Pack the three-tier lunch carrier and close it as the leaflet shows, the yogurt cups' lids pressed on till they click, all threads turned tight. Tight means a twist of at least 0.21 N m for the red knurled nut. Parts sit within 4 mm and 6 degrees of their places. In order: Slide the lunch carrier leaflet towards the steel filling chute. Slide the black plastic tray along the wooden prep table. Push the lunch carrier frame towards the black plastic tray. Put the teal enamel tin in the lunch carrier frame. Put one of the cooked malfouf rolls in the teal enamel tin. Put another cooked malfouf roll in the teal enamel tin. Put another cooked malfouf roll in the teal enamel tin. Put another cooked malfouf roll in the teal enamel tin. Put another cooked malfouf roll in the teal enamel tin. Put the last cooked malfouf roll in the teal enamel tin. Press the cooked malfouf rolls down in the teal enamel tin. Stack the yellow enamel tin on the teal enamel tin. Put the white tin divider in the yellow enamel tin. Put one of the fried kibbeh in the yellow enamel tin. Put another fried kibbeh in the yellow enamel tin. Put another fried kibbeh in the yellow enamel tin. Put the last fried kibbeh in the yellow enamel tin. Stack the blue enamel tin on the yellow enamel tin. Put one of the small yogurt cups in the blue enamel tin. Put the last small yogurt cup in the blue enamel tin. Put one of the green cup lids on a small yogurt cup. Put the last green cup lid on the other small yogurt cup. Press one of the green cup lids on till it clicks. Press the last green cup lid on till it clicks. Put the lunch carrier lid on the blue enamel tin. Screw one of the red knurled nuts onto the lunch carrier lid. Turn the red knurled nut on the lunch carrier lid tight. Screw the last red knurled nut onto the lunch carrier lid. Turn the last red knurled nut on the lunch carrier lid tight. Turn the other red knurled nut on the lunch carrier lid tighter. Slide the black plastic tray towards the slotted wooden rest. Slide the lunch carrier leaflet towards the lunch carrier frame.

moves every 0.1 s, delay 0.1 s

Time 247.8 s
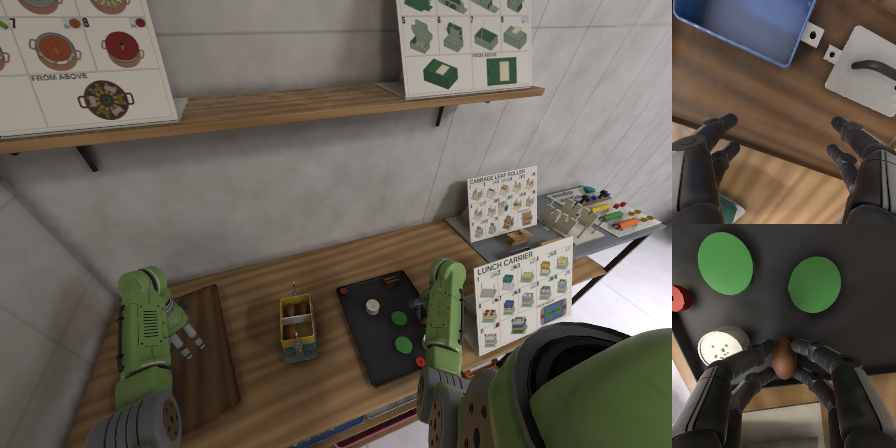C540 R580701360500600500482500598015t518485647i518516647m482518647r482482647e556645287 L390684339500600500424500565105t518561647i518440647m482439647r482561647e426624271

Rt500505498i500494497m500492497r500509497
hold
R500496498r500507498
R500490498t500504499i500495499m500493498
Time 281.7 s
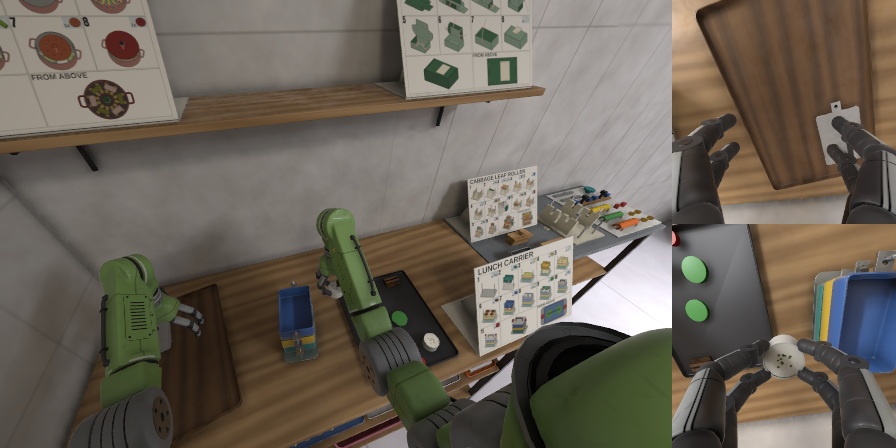C540 R500660366500600501401500484029t519477646i518522647m482523646r482477646e527626299 L389672338500600500401500483106t518561646i518439646m482439647r482561647e426617270

R452495486m500494498r500507498
R455498487
R462499488i500491498m500493498r500508498
R473499491t500507498i500490497m500492498r500509498
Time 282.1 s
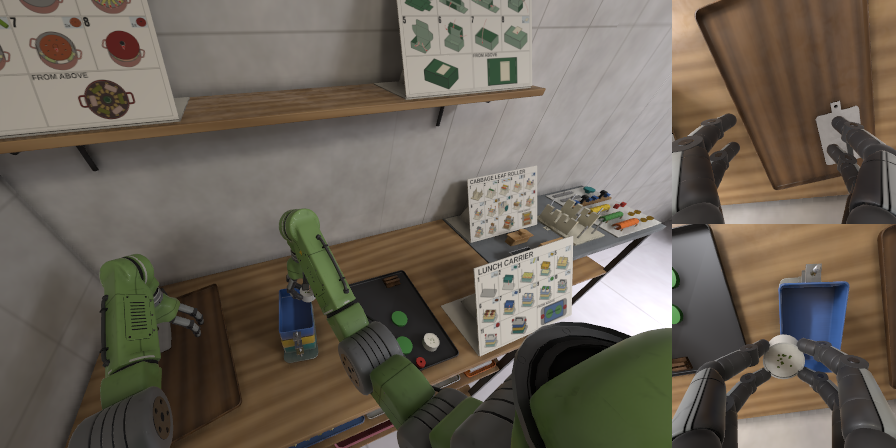C540 R480657361501600500401501484029t518477647i518522647m482523646r482477646e518623299 L390672338500600500401500483106t518561646i518439646m482439647r482561647e427617270

R485499494i500489497m500491497r500510497
R494498497t500506498i500491497m500492498r500508498 L502499499
Rt500505498i500492497m500494498r500506498
R502499499
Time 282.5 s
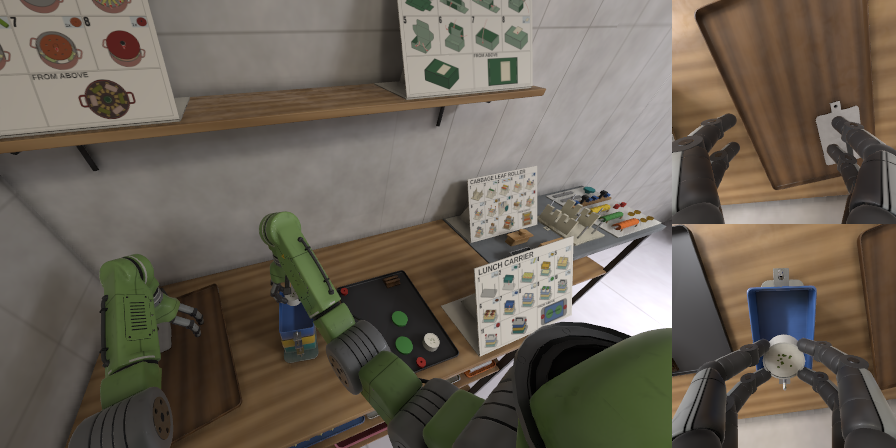C540 R471657358500600500401500484029t519477647i518522647m482523646r482477646e514622299 L390672338500600500401500483106t518561646i518439646m482439647r482561647e427617270

Ri500492498
Re502481497
hold
hold
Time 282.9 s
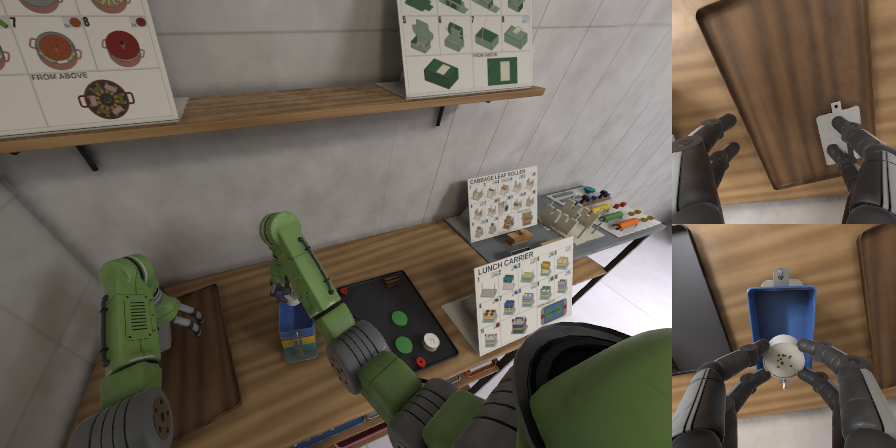C540 R471657358500600500401500484029t519477646i518523647m482523646r482477646e514623299 L390672338500600500401500483106t518561646i518439646m482439647r482561647e427617270

hold
hold
R503499499
hold
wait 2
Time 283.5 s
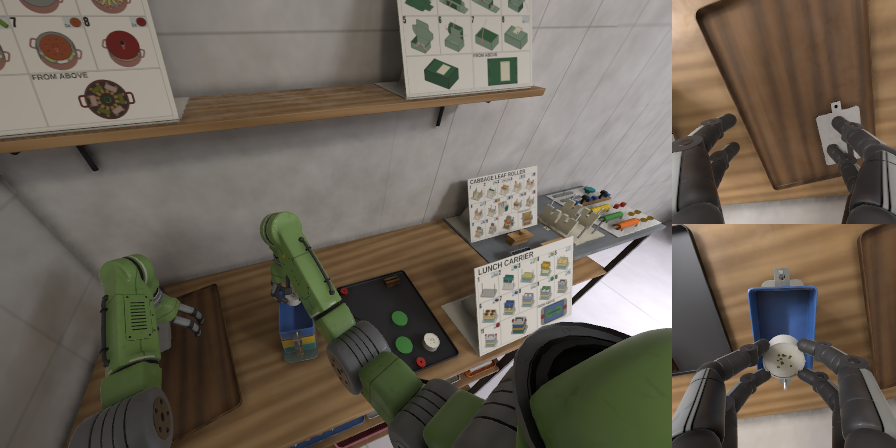C540 R471657358500600500401500484029t519477646i518523647m482523646r482477646e514623299 L390672338500600500401500483106t518561646i518439646m482439647r482561647e427617270

R500502504
R499506509e497499508
R499514513e497497509
R499521515500500500500t500506499i500491498m500492498r500508498
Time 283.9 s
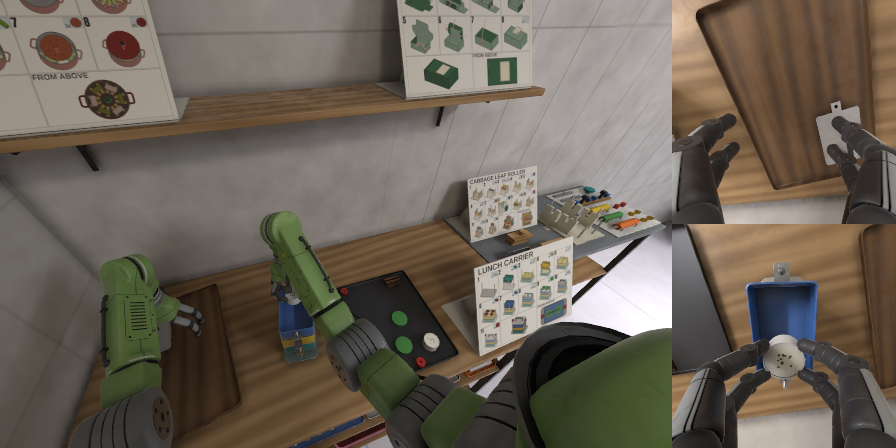C540 R471660361500600500401500484029t519477646i518523647m482523646r482477646e513622302 L390672338500600500401500483106t518561646i518439646m482439647r482561647e427617270

R500527509t500507498i500490497m500491497r500509497
R501529502i500489497r500510497
R501524498
R501514498
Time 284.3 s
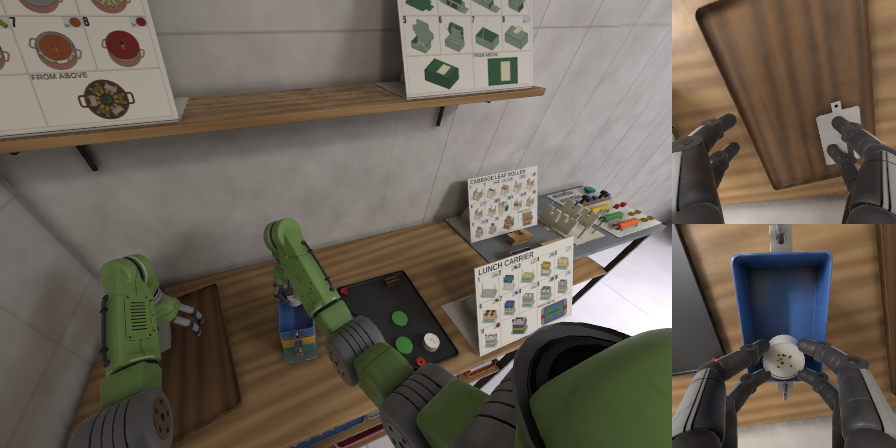C540 R471670365500600499401500484029t519478646i518522647m482523646r482477646e513625302 L390672338500600500401500483106t518561646i518439646m482439647r482561647e427617269

R502506499
Rt499504499i500492498m500494499r500506499
hold
R501499499
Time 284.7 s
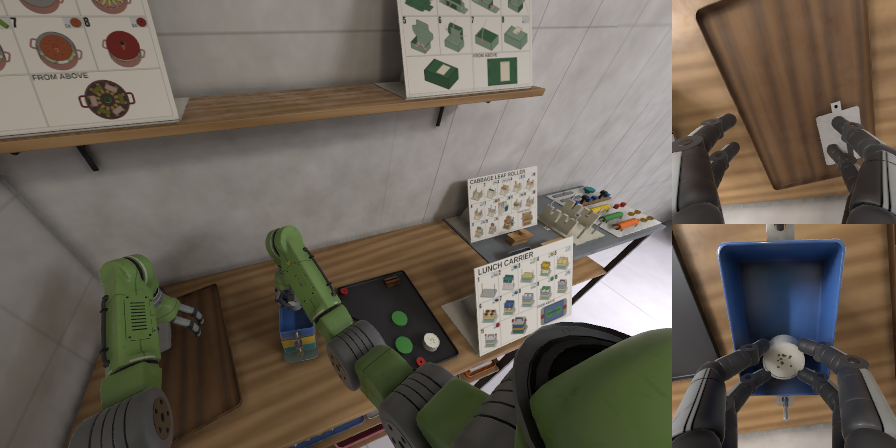C540 R471675365500600500401500484029t519477647i518522647m482523646r482477646e514627302 L390672338500600500401500483106t518561646i518439646m482439647r482561647e427617270

Rt500504499i500494499m500495499r500505499
Rt500501500i500498500m500498500r500502500
Rt500499500i500501500m500501500r500499500
Rt500499500i500501500m500501500
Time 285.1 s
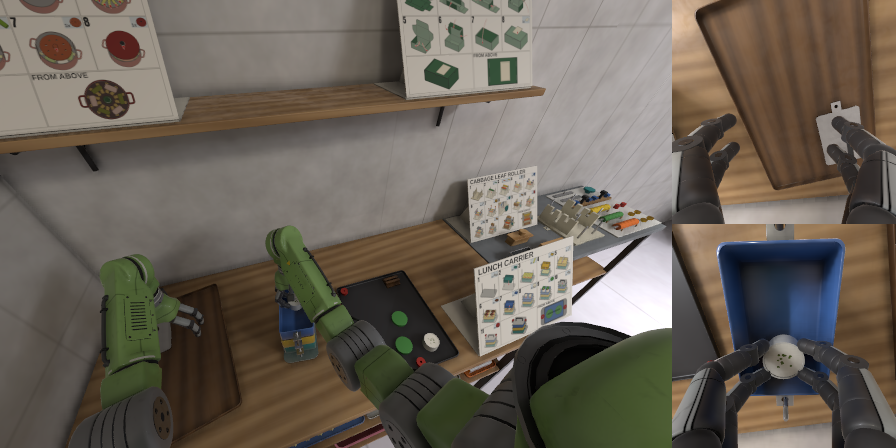C540 R470675365500600500401500484030t519477647i518523647m482523647r482476647e514627302 L390672338500600500401500483106t518561646i518439646m482439647r482561647e427617270

Rt500498500i500502500m500502500r500498500
Rt500498500i500503500m500503500r500497500
Rt500494500i500508500m500507500r500492500
Rt500491499i500513499m500513499r500487499
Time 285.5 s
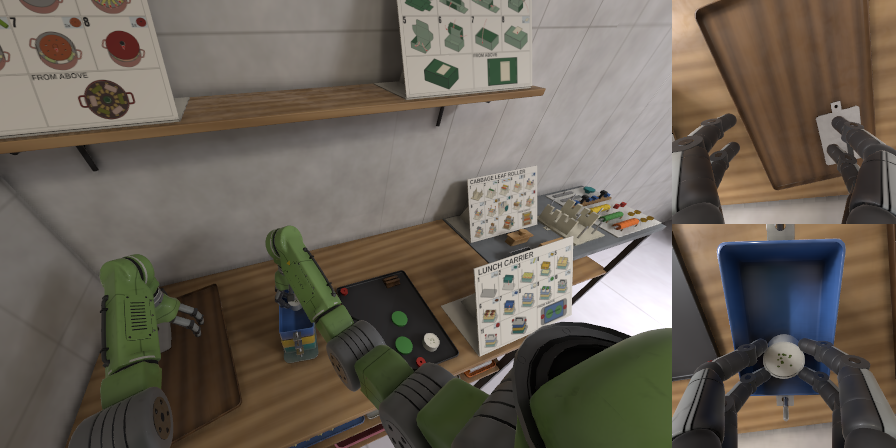C540 R470675365500600500401500484034t519474647i518524647m482524646r482476647e514627302 L390672338500600500401500483106t518561646i518439646m482439647r482561647e427617270

Ri500514499m500515500r500484500
Rt500496500i500515499m500516500r500482500
Ri500513499m500514500r500483500
Ri500511500m500513500r500483500
